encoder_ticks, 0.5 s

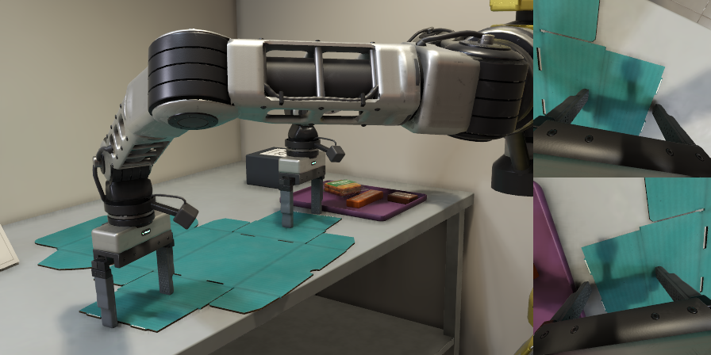R joints 92 39 -112 85 95 -68 45, 495 -214 14, 0 3 -100, 0 100 3, 110. L joints 98 44 -123 84 101 -63 35, 495 274 14, 0 -3 -100, 0 100 -3, 110. Torso joints 348. Base. Camera -148 971 406, 51 -83 -23, -86 -52 -3
3094,2497,774,3020,3127,1272,2556,110,3167,2550,653,3005,3199,1326,2450,110,348,0,0,2048

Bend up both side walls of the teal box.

3087,2480,780,3010,3128,1274,2559,110,3163,2543,656,3009,3198,1331,2460,110,347,0,0,2048
